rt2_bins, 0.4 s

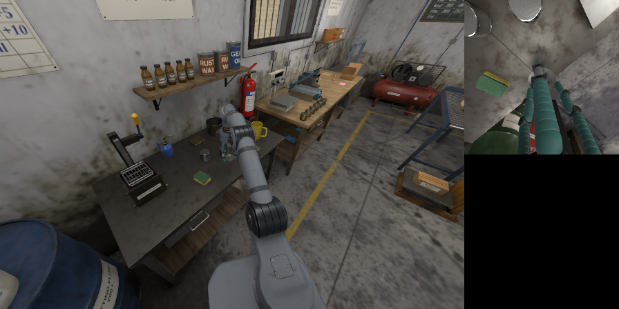R 720 -5 928, 1 0 -100, 53 -85 0, 64. Base. Head -14 42. Camera 21 149 1590, 72 -18 -67, -24 -97 0

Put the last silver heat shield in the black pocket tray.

0 127 128 132 128 128 128 143 128 128 128 128 128
